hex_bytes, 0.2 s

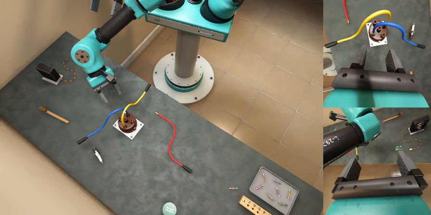R -235 637 691, -29 59 -75, -87 16 46, 94. L -215 789 398, 35 79 -50, -82 0 -58, 50. Camera 938, -2 92 40, 100 2 0

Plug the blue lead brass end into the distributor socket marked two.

done
